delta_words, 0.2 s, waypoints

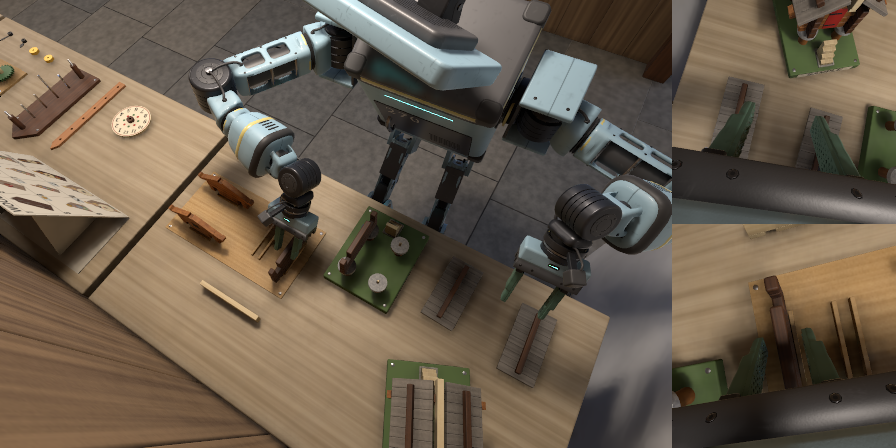R -167 901 385, -25 87 -42, -85 0 52, 38. L 317 763 207, -27 84 -48, -87 0 49, 60. Base. Camera 969, -5 89 45, 100 5 0

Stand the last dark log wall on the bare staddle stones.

R down 9 near 2 tipaway 0 L right 0 B500500500
